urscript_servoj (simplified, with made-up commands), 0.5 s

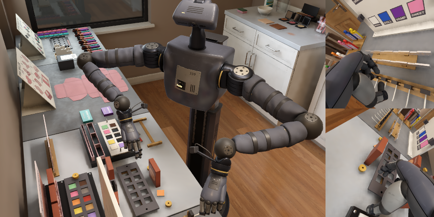R joints 82 58 -112 132 46 -39 33, 376 -115 88, 0 0 -100, 53 85 0, 81, tips 15 0 124, 23 95 125, 6 96 125, -10 41 66, -21 39 60. L joints 78 70 -87 114 50 -65 64, 538 329 164, 0 0 -100, -99 -17 0, 10, tips 17 -29 106, 17 -65 108, 6 -44 74, -10 -40 66, -22 -39 59. Torso joints 719. Base. Camera 1162 559 1019, -69 -46 -56, -56 83 1
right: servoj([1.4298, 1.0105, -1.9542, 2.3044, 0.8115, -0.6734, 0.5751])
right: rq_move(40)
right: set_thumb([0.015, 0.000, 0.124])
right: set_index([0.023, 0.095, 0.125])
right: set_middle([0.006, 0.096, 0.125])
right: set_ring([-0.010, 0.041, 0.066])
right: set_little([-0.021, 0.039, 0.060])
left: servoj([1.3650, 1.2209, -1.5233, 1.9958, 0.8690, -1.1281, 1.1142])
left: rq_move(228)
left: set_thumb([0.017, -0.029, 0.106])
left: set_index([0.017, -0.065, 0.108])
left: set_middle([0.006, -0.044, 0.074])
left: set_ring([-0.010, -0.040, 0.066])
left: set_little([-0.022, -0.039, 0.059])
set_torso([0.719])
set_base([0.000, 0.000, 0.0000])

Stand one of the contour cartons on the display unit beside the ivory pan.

right: servoj([1.6576, 0.8057, -2.0362, 2.1133, 1.6533, -0.5738, -0.3888])
right: rq_move(110)
right: set_thumb([0.015, 0.014, 0.124])
right: set_index([0.023, 0.082, 0.125])
right: set_middle([0.006, 0.081, 0.125])
right: set_ring([-0.010, 0.041, 0.065])
right: set_little([-0.021, 0.039, 0.059])
left: servoj([1.3654, 1.2207, -1.5232, 1.9966, 0.8690, -1.1291, 1.1147])
left: set_index([0.017, -0.064, 0.108])
left: set_little([-0.021, -0.039, 0.059])
set_base([0.000, 0.000, -0.0002])
